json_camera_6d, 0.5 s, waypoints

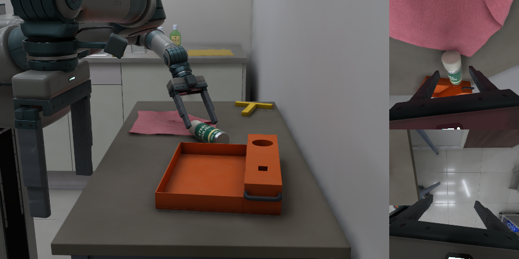R -182 78 670, 0 96 30, -18 29 -94, 128. L 22 -24 1594, 34 88 -33, 86 -15 49, 90. Base. Camera 504, 0 -96 -30
{"right": {"position": [-0.182, 0.078, 0.670], "rotation": [0.983, 0.052, -0.175, -0.183, 0.291, -0.939], "gripper": 0.128}, "left": {"position": [0.022, -0.024, 1.594], "rotation": [-0.383, 0.453, 0.805, 0.858, -0.148, 0.492], "gripper": 0.090}, "base": [0.000, 0.000, 0.000]}

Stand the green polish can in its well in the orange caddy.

{"right": {"position": [-0.182, 0.078, 0.670], "rotation": [0.983, 0.051, -0.175, -0.183, 0.291, -0.939], "gripper": 0.128}, "left": {"position": [0.030, 0.010, 1.589], "rotation": [-0.383, 0.454, 0.805, 0.858, -0.149, 0.492], "gripper": 0.090}, "base": [0.000, 0.000, 0.000]}
